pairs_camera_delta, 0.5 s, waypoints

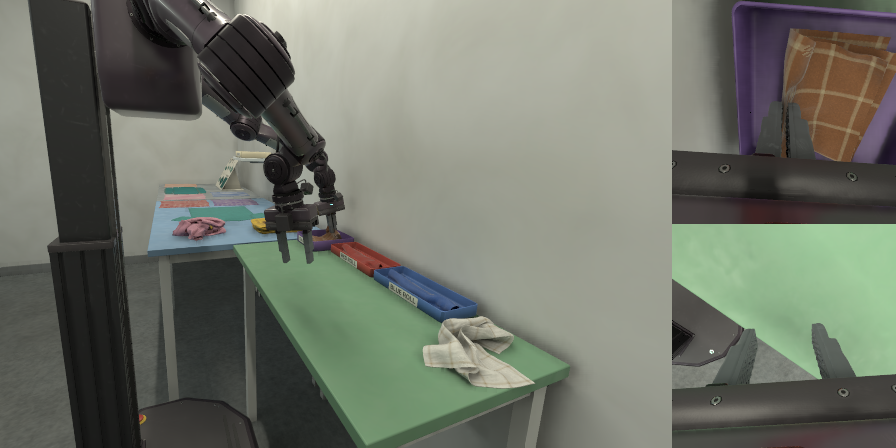R -89 77 797, 12 95 28, 94 -1 -35, 50. L -12 21 1370, 15 94 30, -89 26 -37, 4. Base. Camera 365, 3 -98 -21

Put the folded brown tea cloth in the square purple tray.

R: position x=+0 y=+0 z=+0 rotation rx=+0.1 ry=+0.0 rz=+0.0 | L: position x=-2 y=-1 z=+0 grip=+2 | base forward=+0 left=+0 turn_left=+0.0
